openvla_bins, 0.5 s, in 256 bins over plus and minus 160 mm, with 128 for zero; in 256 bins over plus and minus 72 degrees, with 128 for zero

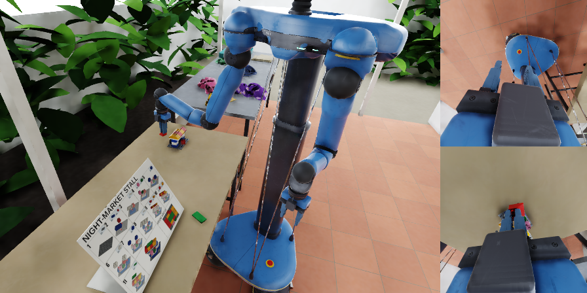R -335 -94 1498, -6 84 55, -78 -38 50, 9. L 271 274 977, -5 83 55, -76 -39 52, 50. Base. Camera 898, 5 -83 -55

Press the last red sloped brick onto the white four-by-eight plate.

170 83 190 129 104 112 0 128 128 128 128 128 128 135 128 128 128
